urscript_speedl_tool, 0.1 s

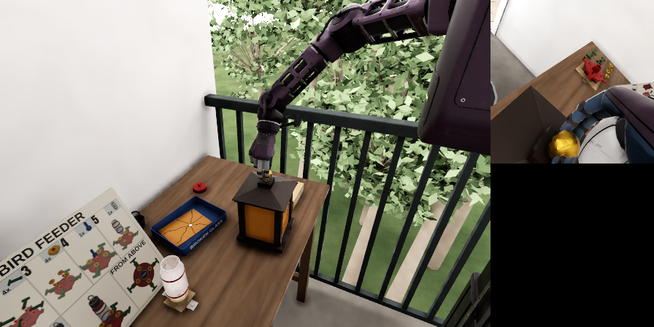R 45 453 671, 0 100 0, -36 0 -93, 22, tips 12 21 104, 20 55 105, 5 56 105, -8 36 47, -18 35 43. Base. Camera 1450, -2 53 85, 100 4 0

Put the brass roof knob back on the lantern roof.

speedl(in_tool([0.000, 0.000, 0.000, 0.05, 0.08, 1.99]), a=5)
rq_move(232)
set_thumb([0.000, 0.000, 0.000])
set_index([0.000, 0.000, 0.000])
set_middle([0.000, 0.000, 0.000])
set_ring([0.000, 0.000, 0.000])
set_little([0.000, 0.000, 0.000])
set_base([0.000, 0.000, 0.00])
